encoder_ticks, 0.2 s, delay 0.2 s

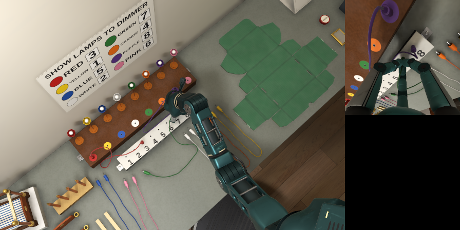R joints 39 32 78 17 -71 162, 526 -305 843, 6 6 -100, -94 32 -4, 0, tips 0 -8 153, 6 4 153, -9 5 153. Torso joints 647. Base. Camera 352 89 2211, 13 -27 -96, -91 -41 0
2491,2414,2939,2246,1235,3890,0,0,-8,153,6,4,153,-9,5,153,647,0,0,2048

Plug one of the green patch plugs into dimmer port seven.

2491,2414,2940,2247,1234,3891,18,0,-18,152,16,9,152,-16,9,152,647,0,0,2048
